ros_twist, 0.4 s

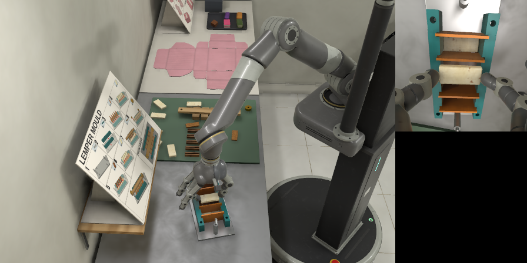R 179 612 89, 1 2 -100, 56 83 2, 62, tips 0 -45 176, 30 100 174, 0 40 178, -30 101 174. Base. Camera -471 1307 1269, 52 -52 -68, -72 -70 -2

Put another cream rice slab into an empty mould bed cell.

twist: {linear: {x: 0.000, y: 0.001, z: -0.042}, angular: {x: 0.00, y: 0.00, z: 0.00}}
gripper: {position: 0.047}
thumb: {thumb_x: 0.000, thumb_y: 0.000, thumb_z: 0.000}
index: {index_x: 0.000, index_y: 0.000, index_z: 0.000}
middle: {middle_x: 0.000, middle_y: 0.000, middle_z: 0.000}
ring: {ring_x: 0.000, ring_y: 0.000, ring_z: 0.000}
cmd_vel: {linear: {x: 0.000, y: 0.000}, angular: {z: 0.000}}
